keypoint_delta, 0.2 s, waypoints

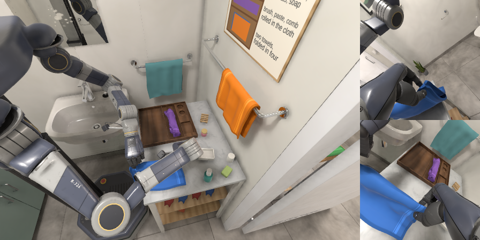R -18 727 401, -6 99 -14, -23 12 97, 0, tips 15 33 125, 16 52 126, 6 45 63, -10 43 56, -22 41 51. L -210 702 366, 6 97 -23, -23 24 94, 0, tips 17 -38 124, 16 -56 125, 7 -45 63, -10 -43 56, -22 -42 51. Base. Camera 850, -1 74 67, 100 1 0

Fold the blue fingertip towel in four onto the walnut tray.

R495511516502499496502500496t501514496i502487495m500500501r500500500l500500501 L496512518501499496501499496t499490497i502510496m500500501r500500500l500500500 B500500500
